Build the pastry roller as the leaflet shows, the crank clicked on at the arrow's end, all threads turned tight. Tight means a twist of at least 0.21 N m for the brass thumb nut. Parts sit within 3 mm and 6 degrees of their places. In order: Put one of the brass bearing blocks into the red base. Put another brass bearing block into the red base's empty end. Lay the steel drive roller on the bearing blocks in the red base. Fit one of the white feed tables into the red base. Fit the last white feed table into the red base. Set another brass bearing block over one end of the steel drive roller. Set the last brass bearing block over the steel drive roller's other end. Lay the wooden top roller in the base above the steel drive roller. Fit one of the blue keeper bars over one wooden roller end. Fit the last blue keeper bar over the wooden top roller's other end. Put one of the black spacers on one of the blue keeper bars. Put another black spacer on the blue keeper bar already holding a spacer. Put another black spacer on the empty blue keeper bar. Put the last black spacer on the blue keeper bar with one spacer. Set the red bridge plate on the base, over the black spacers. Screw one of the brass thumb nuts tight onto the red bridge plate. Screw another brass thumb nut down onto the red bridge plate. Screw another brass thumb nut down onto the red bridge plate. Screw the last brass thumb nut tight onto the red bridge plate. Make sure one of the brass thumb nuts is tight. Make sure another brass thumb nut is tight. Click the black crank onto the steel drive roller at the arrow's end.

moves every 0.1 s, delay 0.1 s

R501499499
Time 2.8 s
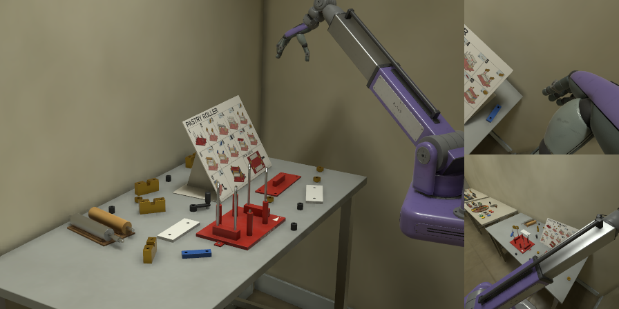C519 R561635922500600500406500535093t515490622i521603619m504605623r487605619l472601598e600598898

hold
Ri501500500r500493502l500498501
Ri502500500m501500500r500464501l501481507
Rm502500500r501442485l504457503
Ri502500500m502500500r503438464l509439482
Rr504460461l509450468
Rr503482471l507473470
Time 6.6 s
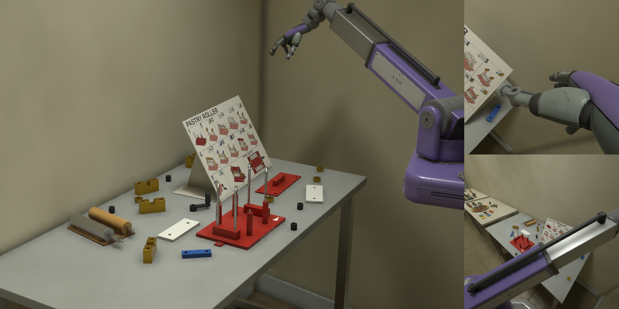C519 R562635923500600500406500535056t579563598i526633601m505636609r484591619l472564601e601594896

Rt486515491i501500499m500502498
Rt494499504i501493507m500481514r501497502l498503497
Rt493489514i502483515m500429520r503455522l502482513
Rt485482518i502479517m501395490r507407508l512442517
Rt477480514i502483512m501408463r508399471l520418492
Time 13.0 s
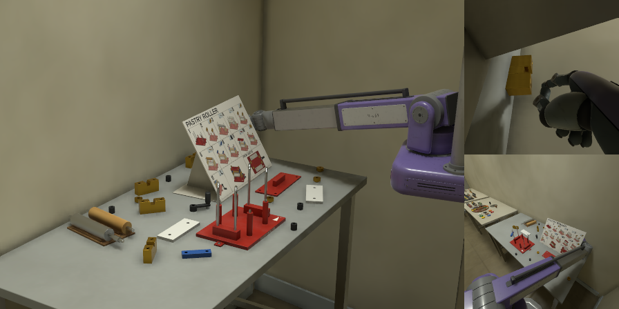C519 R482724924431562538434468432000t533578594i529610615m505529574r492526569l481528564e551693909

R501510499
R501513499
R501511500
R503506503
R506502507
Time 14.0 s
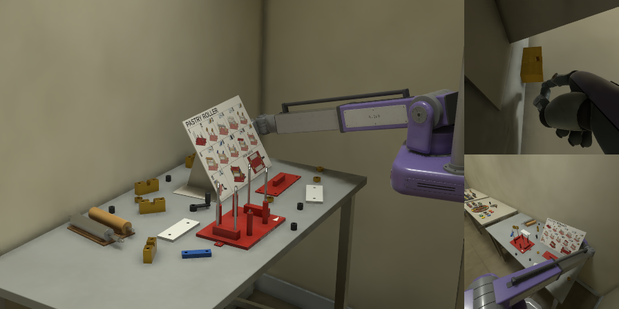C519 R486730931431562537434468432000t533578594i529610616m505529574r492526569l481528564e554698916

R514498525i500500499
R514499525i500501499
R514499525i500500499
R511491519
R506476510
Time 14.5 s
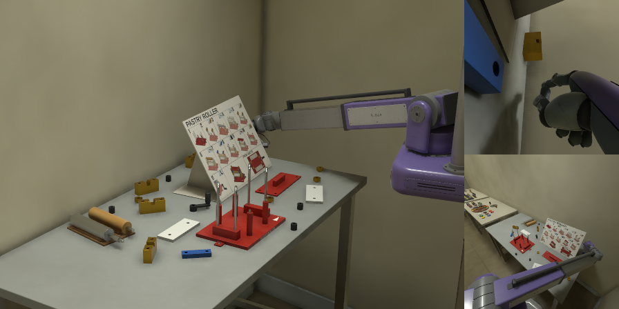C519 R493730944431562537434468432000t533578594i529610615m505529574r492526569l481528564e560698928

R502473502
R501484499
hold
hold
hold
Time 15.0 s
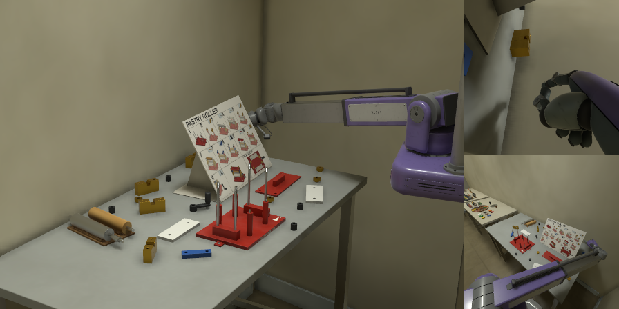C519 R495723947431562537434468432000t533578594i529610615m505529574r492526569l481528564e561691930

R492501483
R484504467
R479505458
R480506459
R481507462
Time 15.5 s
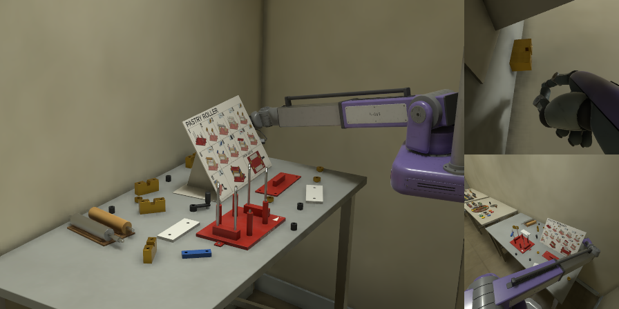C519 R488724934431562538434468433000t533578594i529610615m505529574r492526569l481528564e557693920

R485508468
R491509481
R497510491
R501507499
R501502500
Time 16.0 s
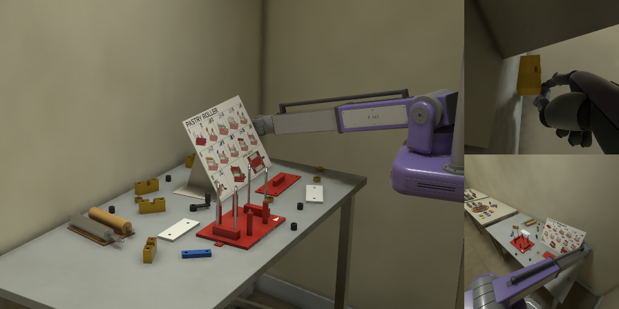C519 R482730923431562538434468432000t533578594i529610615m505529574r492526569l481528564e551697909

Ri501501500
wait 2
R502500502i501499501
R504500505
R506500509
R507499511
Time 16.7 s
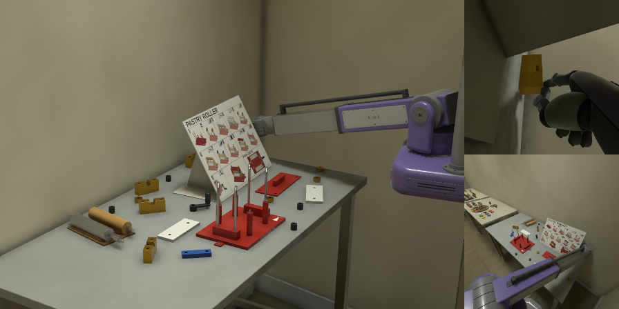C519 R483730924431562537434467432000t533578594i529613615m505529574r492526569l481528564e551698910

R508499512
R507500512
R505499508
Ri500499500
Ri499500500
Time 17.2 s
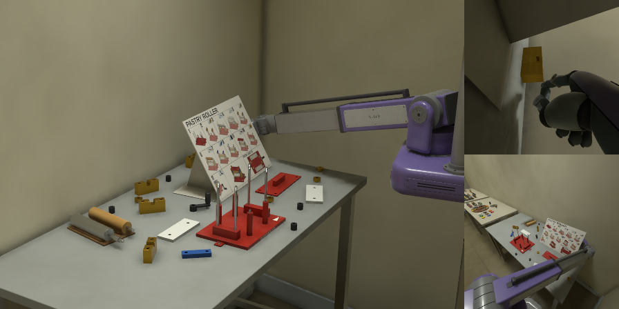C519 R486730930431562537434468432000t533578594i530610616m505529574r492526569l481528564e554698915

hold
hold
R499493497499499499500
R497487494497498498500
R493489488495497496500
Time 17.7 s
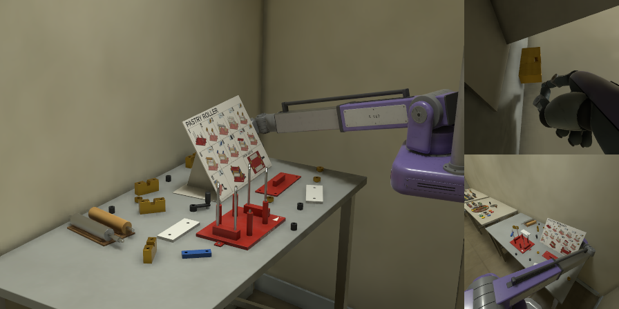C519 R485729929432563536434468432000t533578594i529610616m505529574r492526569l481528564e554697915

R490495484494495494500
R487500481492494493500
R487502480492494493500
R488503482492495493500
R492505487494496495500
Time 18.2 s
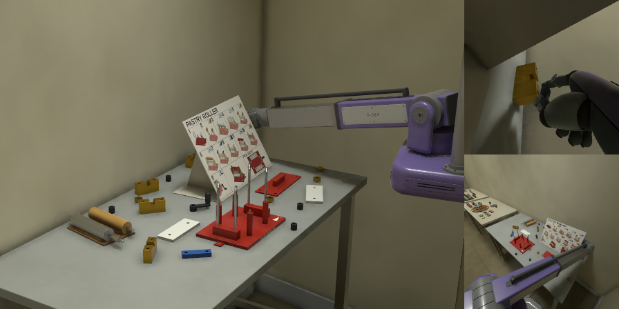C519 R479728920437574522436466431000t533578594i529610616m505529574r492526569l481528564e546692914

R496508492
R499509496499499499500
R500506499
R501502501
R503500503i501501499
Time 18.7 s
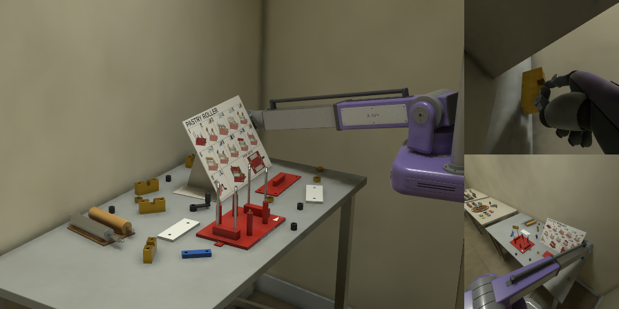C519 R478732917439577517437466430000t533578594i528610616m505529574r492526569l481528564e541694914

R505500506501501500500
R508499509i501499500
R509499511501502500500
R510499513501502500500
R509499513501502501500
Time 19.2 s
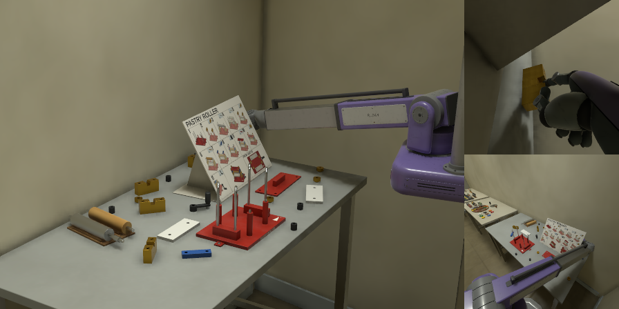C519 R480732921439577519436466431000t533578594i530614613m505529574r492526569l481528564e544694916

R507499509i500496502
hold
Ri499495502
Ri499494503
Ri499494503
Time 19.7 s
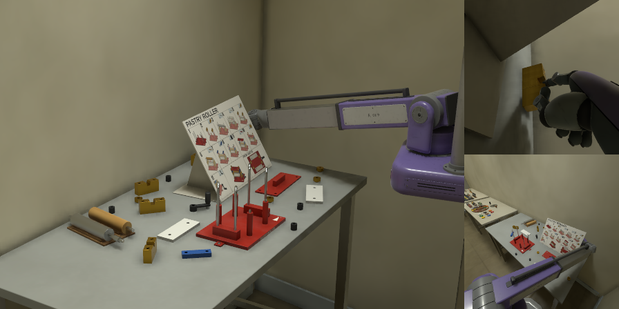C519 R482732924439577520435466432000t533578594i529613614m505529574r492526569l481528564e546695918

hold
Ri500493503
hold
R501499500
R500497499i500494502
R500495498
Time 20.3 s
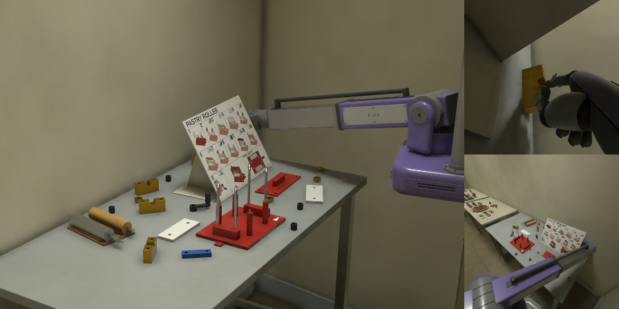C519 R482732924439577520435466432000t533578594i529611616m505529574r492526569l481528564e546694918

R499494498503501498500
R499494499505503496500
R499493500506503494500
R499494500506503495500
R500497501505502497500i499499500
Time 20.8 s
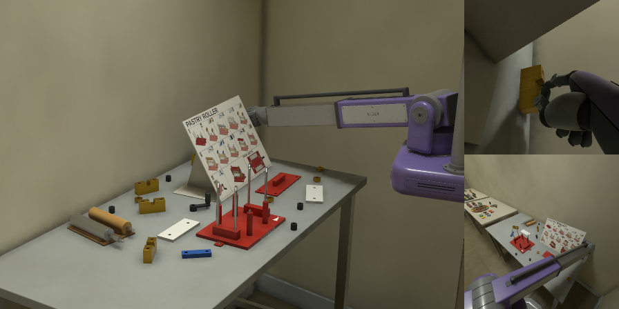C519 R482730924444578526432473432000t533578594i529607617m505529574r492526569l481528564e545690915

R502501502i499500500
R504502506501501499500
R507501509500502500500
R510500514500503500500i499498501
R513500518500503500500
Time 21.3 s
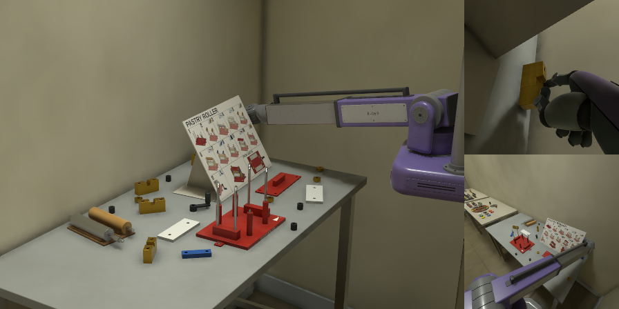C519 R483730926447579531429478433000t533578594i529611615m505529574r492526569l481528564e545689914

R515499520500503500500i499496502
R515499520500503500500
R515499520500503500500i500495503
R515499521500503500500i500494503
R514500520500504500500i500495502
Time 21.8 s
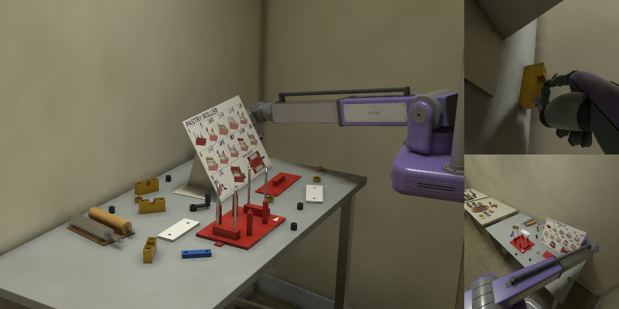C519 R489730935448579533426478437000t533578594i529613615m505529574r492526569l481528564e551689921

R514500519501504500500i500494502
R509497512
R503493504
R500486499i499494502
R500481498
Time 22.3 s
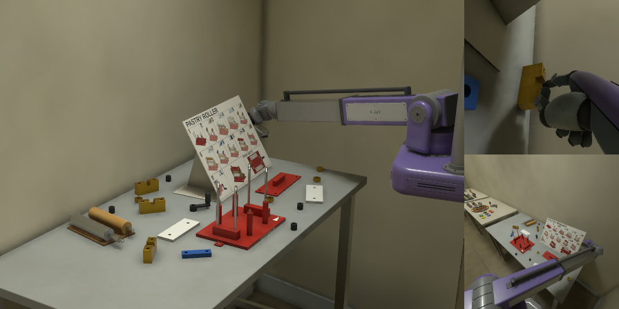C519 R494729942450579536423478440000t533578594i529609616m505529574r492526569l481528564e555688925

R500484498i499500500
Ri500504499
hold
Ri501503499
hold
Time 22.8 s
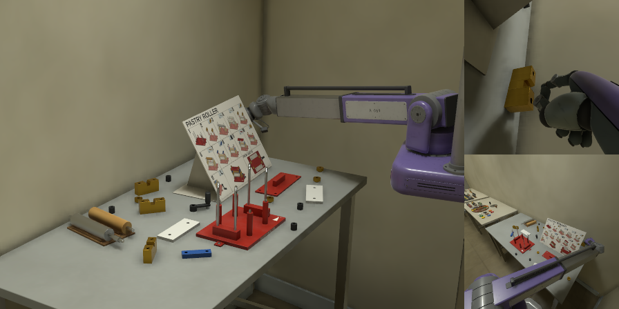C519 R494724942450579536423478440000t533578594i528610616m505529574r492526569l481528564e555683925

R503495498
R508488495
R510485494
R507490496
hold
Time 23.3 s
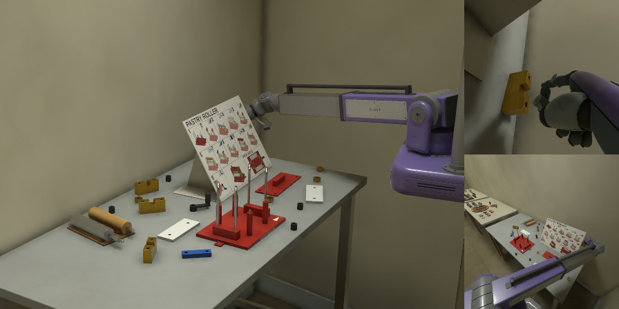C519 R496720940450579536423478440000t533578594i529610616m505529574r492526569l481528564e557680923

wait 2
Rt500495506i499499500m500500503
Rt497473522i498497502m500508523r500501501
Rt492446529i496495503m500531542r500502504l501501502
Rt488428523i496494503m501561544l501502504
Rt486434508m501560528r499504507
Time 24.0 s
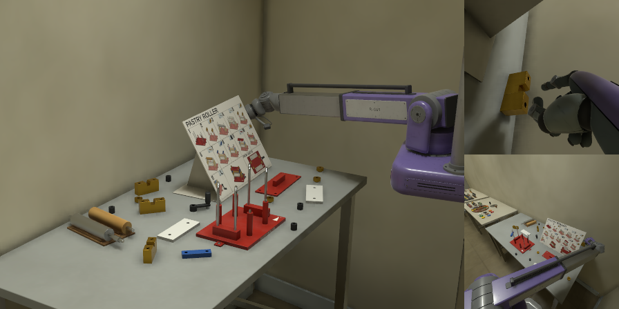C519 R496720940450579536423478440001t531555614i527608617m505536596r492527570l481529565e557680923

Rt488458499m501543509r499503505
Rm501525499r499502504
Rm500513499r500501502l501501501
R501499498t499500499i499499500m500505499l501502502
R502501492505497502500
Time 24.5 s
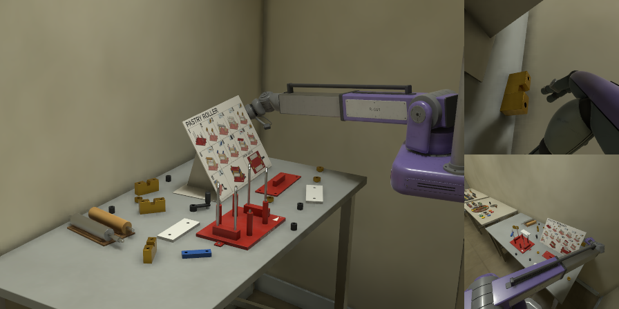C519 R496720940450579536423478440093t515491622i524603619m506603623r491531577l482530569e557680923

R504504485511493504500
R504505482515491505500l500501501
R503505483515491505500
R501505484515491506500
R500505486515491506500
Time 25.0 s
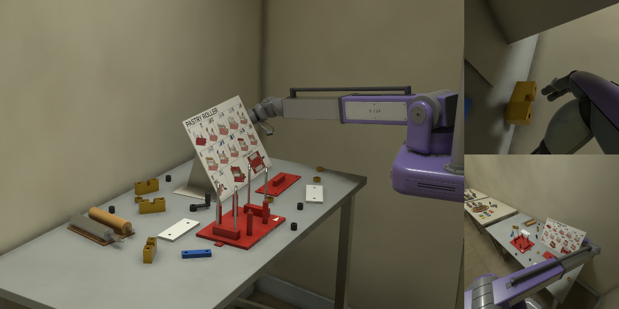C519 R497722934441568543431486429093t515492622i523602619m506603623r491531578l482532570e560684916

R500506487516491506500
R502508488515492506500
R502505492510495504500
hold
hold
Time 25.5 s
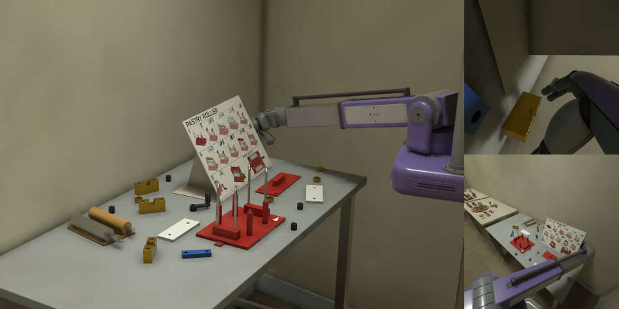C519 R497725928429550549443500418093t515492622i523602619m506603623r491531578l482532570e563690909

hold
R486506497
R473512495
R470514498
R480511504
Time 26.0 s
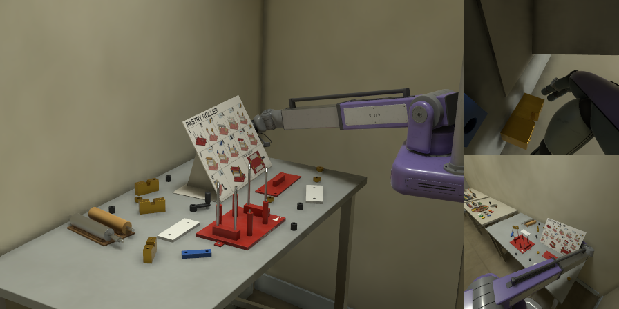C519 R491727927429550549443500418093t515492622i523602619m506603623r491531578l482532570e558692909

R490505503
R497501501
hold
Rt500502500m500498500
Rt500506500i500497501m500494500
hold
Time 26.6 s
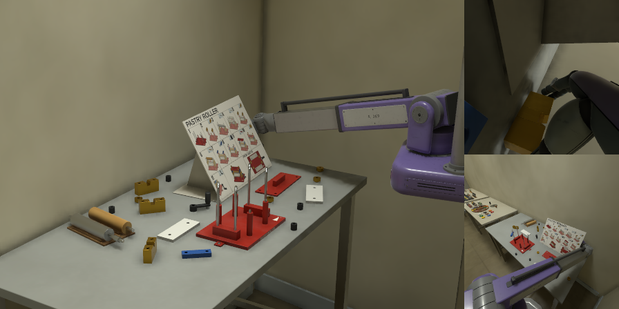C519 R485731929429550549443500418093t515492622i523602619m506603623r491531578l482532570e552696910

Rt500505500m500494500
Rt500505500m500494500
Rt500505500i500497501m500494500
Rt500500501i500494502m500499500
Rt500499500i500491502
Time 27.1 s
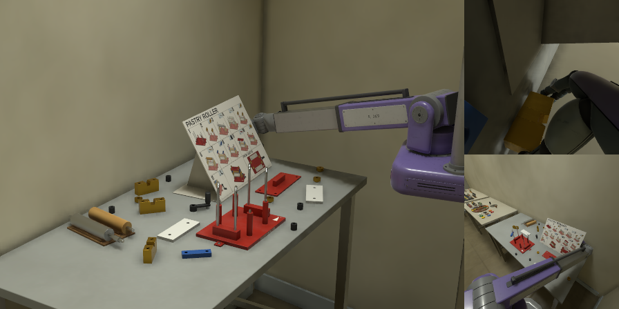C519 R485731929429550549443500418083t515499622i523599620m506595623r491531578l482532570e552695910

Rt500501500i500504499m500499500
Rt501524499i500497501m500488500r500500498l501500499
Rt503546493i499487502m500477498r500499496l501499496
Rt504558485i499474503m499468495l502499496
R501496499r500499496l502499496
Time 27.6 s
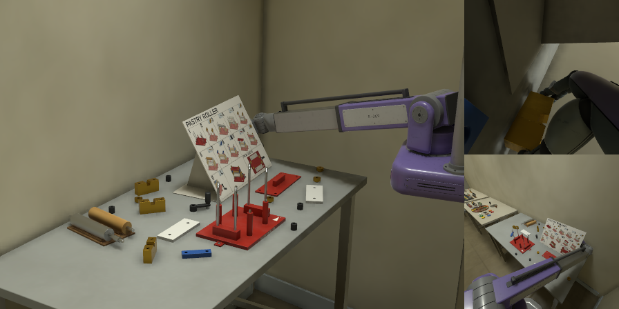C519 R485731929429550549443500418079t515502622i523597621m506595623r492531577l482532569e552695910

R501486499t505556483i498472502m500465493r500499496l502500496
R501477500t505557483i498474502r500499496l501499496
R501479499t502558482m499467494r500499496l501499496
R502489499r500499496l501499496
hold
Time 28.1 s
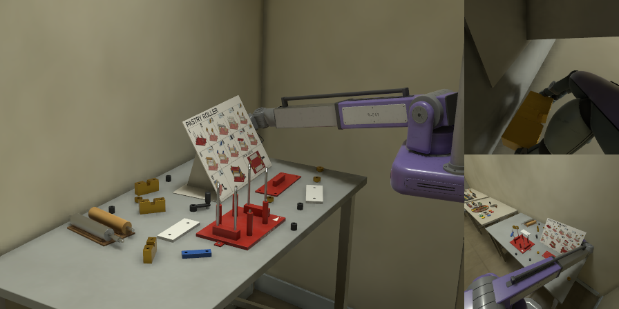C519 R485725929429550549443500418078t518502623i524596621m507594623r492529571l483531562e552690910

Rr500499496l500500498
hold
R511491503497499501500t499557481r500500496l500501499
R530481510493498502500
R546472516490497502500
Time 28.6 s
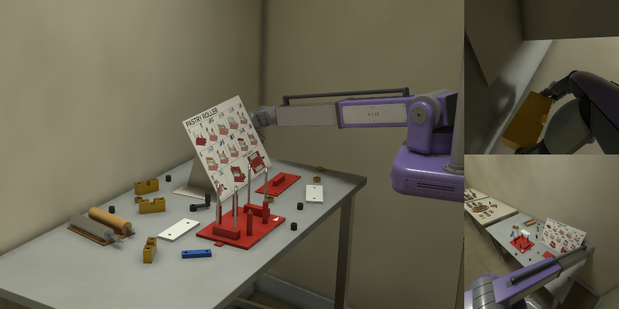C519 R488723929428551547444497417077t518502623i524596621m505594623r492528567l483530558e554689911

R551468517488497502500m501466493r500500497l500500499
R550468514487497501500
R550466511486498500500
R550465506485499499500
R549464501485500497500
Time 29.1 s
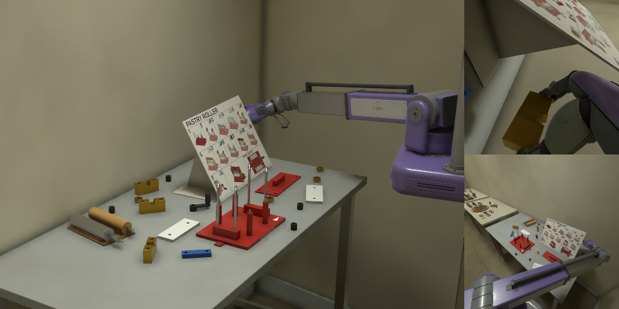C519 R513708936425558532448478418077t516502623i525596621m508594623r492528565l483531556e575678923

R546463492485502494500
R542462482486503491500
R534464470488505488500
R526467460491507486500
R517471449495508485500
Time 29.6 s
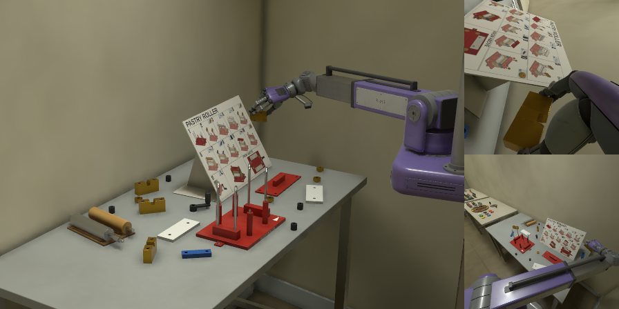C519 R534691927436574520439467428077t515502623i525596621m508594623r492528565l483531556e593661920

R508476444499509484500
R501481442502509485500
R496484441504509486500
R492487440506509487500
R489490440507508488500
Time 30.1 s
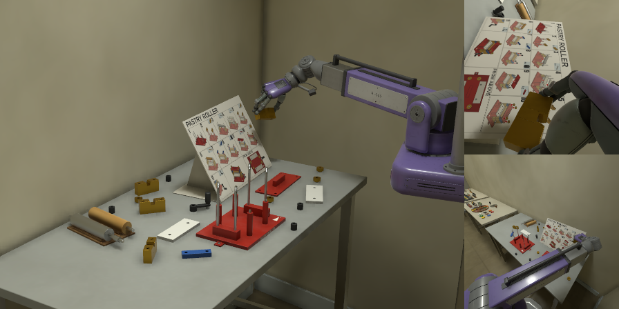C519 R536682899462588530422487439077t514502623i525596621m508594623r492528565l483531556e592643888

R487492440508508489500
R486493441509508490500
R485495440510508491500t505557481r500501498
R484496441511508492500
R483497442511508492500
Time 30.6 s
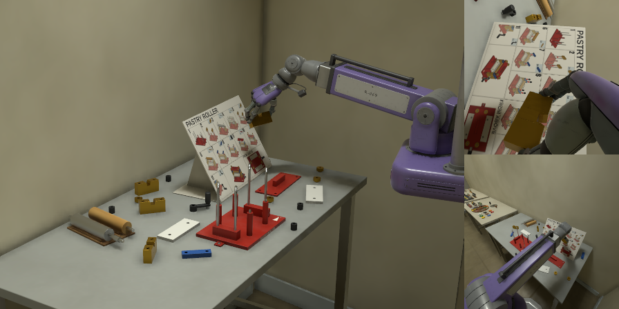C519 R529680869485586548413512452077t515502623i525596621m508594623r492529564l483531556e581635852

R483498443511508493500
R483499443512508494500
R483499443512508494500
R483499444512509495500
R482500443512509495500
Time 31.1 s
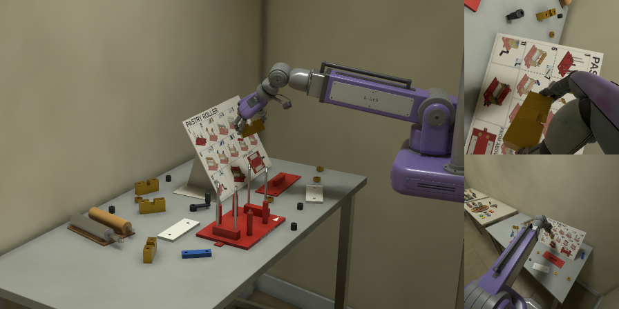C519 R520679840504575567410532470077t516502623i525596621m508594623r492529564l483531556e568635817

R483501443512509496500
R483501443512509497500
R483502444511510498500
R483502444511510499500
R484501445511510500500
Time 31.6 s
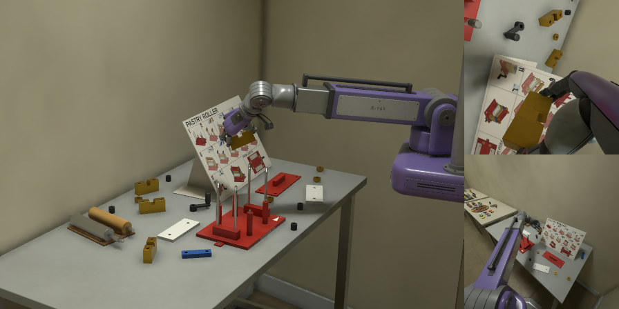C519 R511681811521558579409541494077t516502623i525596621m508594623r492529564l483531556e551639783

R486502444510511501500
R486502443510511502500
R487502443509511503500
R488501444508512505500
R489501444507512507500
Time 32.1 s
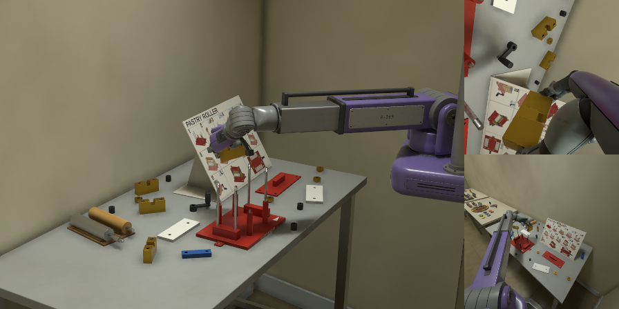C519 R503682782536544582409537519077t517503623i525596621m508594623r492529564l483531556e535646750

R491501444507512508500
R493500443505512510500
R497499443503511512500
R500498444501510514500
R503497449500509515500
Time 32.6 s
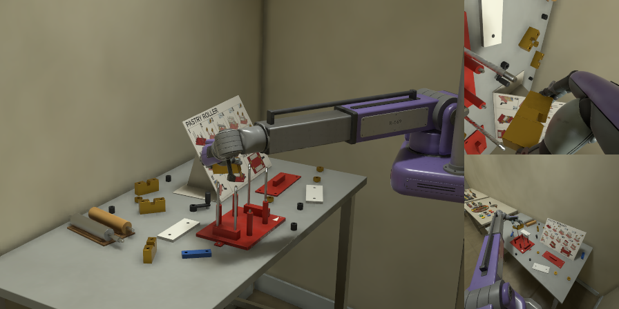C519 R499683752545544578411518541077t517502623i525596621m508594623r492529564l483531556e525652719

R505497459499507514500
R506497474498504510500
R504497489
hold
R501498501
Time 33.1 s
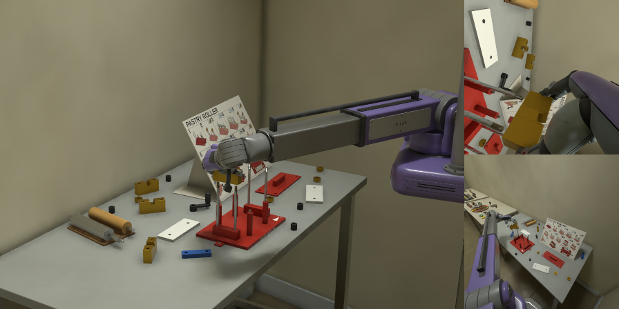C519 R501683737543553573413504548077t517502623i525596621m508594623r492529564l483531556e526652703

hold
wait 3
R501497502501501500500
hold
R501498501500500500500t501556482i497473502m498465494
hold
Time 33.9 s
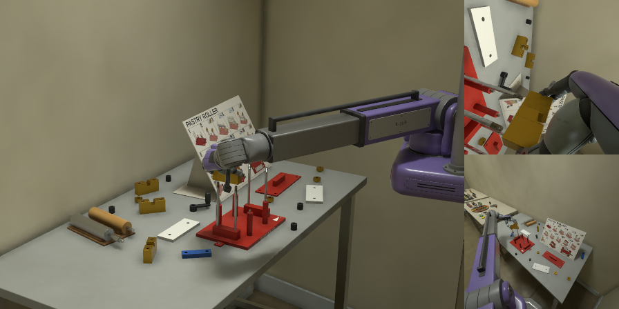C519 R501683737544552573413504549077t517502623i525596621m508594623r492529564l483531556e525652703

hold
R501500500501501501500
R501502500503502501500
R501506500
R500511500
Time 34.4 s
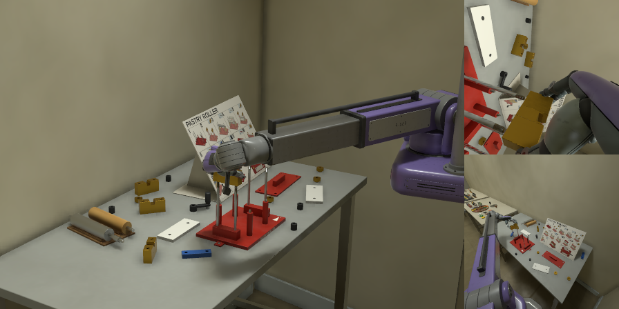C519 R501684737544551574414502550077t517502623i524596621m507594623r492529564l483531556e525654702

R501522500
R501533500
R501540500
R500544500
R500546500t500556481
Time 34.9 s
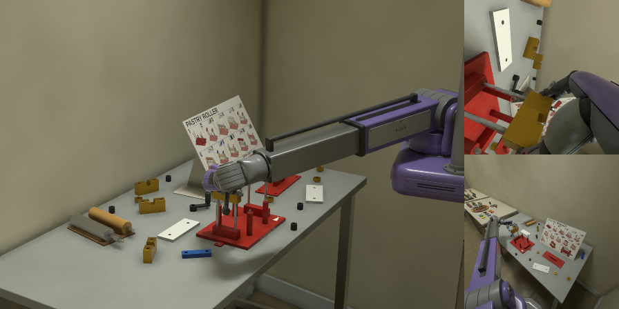C519 R501700737544550574414502550077t517502623i524596621m507594623r492529564l483531556e525666702

R501545500
R501538500
R501527500
R501512501
hold
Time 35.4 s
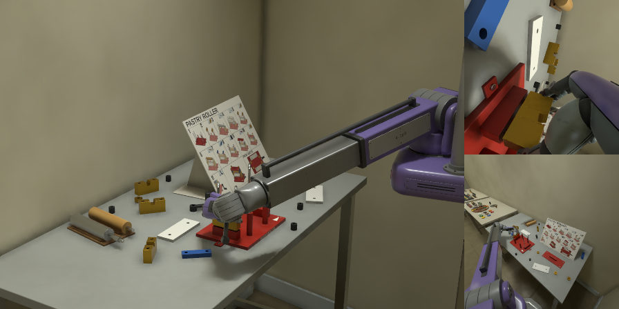C519 R501720737544550574414502550077t516503623i524596621m507594623r492529564l483531556e524685702

hold
R501498500t499545489i499479502m500473496
Rt499516499i500493501m500491500r500500499
Rt500499500i499500500m500501500r500500499
Ri499500500r499500500
Rt500499500i500501500r499500500
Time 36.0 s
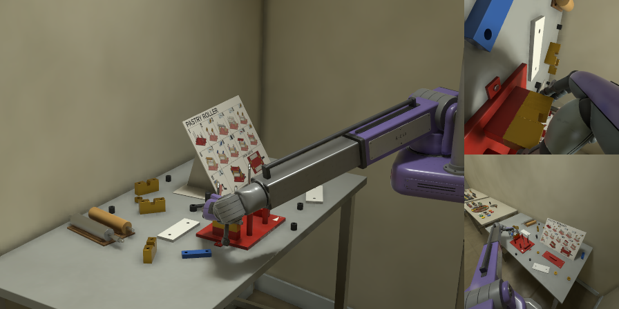C519 R501720737544551574414502550081t516500623i524598621m507596623r493529564l483531556e524686702

Rm500501500r500500499
R500497500t500499499i500502499m500503500r501500500
R497484495t499495499i500505498m500507500r500500503l500500504
R495470491t499490498m500508500r499501506l500500509
R495459490t499491499r499500505l500500506
R496454494t499496500r499502509l500501509
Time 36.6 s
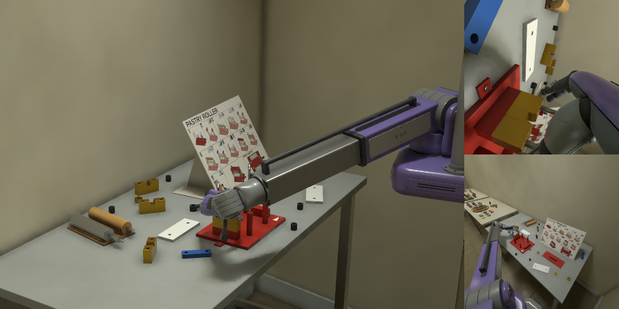C519 R499714735544551574414502550092t516495622i524603619m507603623r492529567l483530560e523680700

R499449499500501500500r499501507
R501448505499502501500t500502500r499502506
R505452519498505504500m499499500r500501503
R509460534498509508500t500501500m499498500l500501502
R512473545498512510500i499499500l500501502
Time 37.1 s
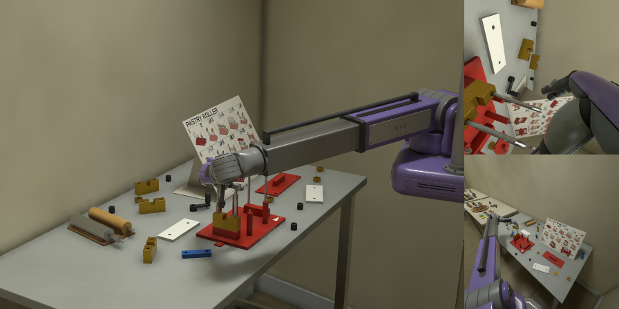C519 R499690736545553572415501553093t515492622i524604619m507605623r491531577l482531568e522658701

R514482550497514512500i499498501l500501502
R514488551497515512500
R514491552498515512500
R514492552498514512500
R515492551498514512500
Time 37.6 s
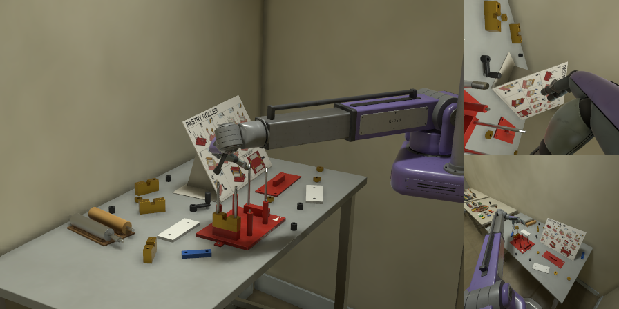C519 R506681760549566557432488572093t515492622i523602620m506604623r491532578l482532570e525649725

R515493552499514513500
R515495551499514512500
R515496551499514512500
R515497552500514512500
R515497552500514513500
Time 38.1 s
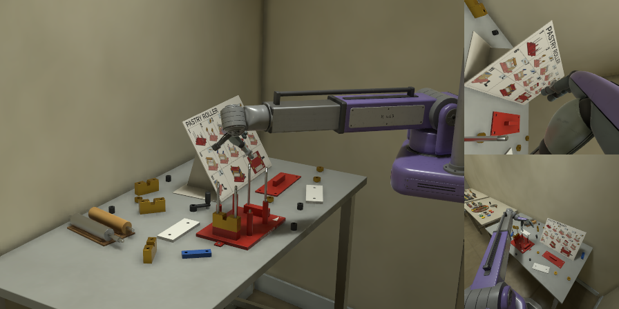C519 R513679786545578542456478587093t515492622i523602620m506604623r491532578l482532570e529644750

R515499551500514513500
R515501550501514513500
R515503551501514512500
R515506551501515512500
R515512550501514512500
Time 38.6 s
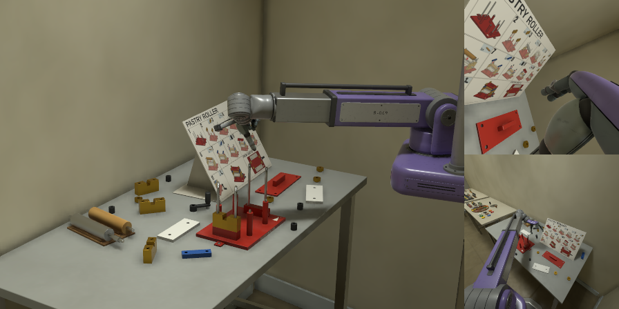C519 R520680812536588532485471595093t515492622i523602620m506604623r491532578l482532570e535644774

R514522543502512511500
R512529536502510509500
R507522521501506505500
hold
R501500501
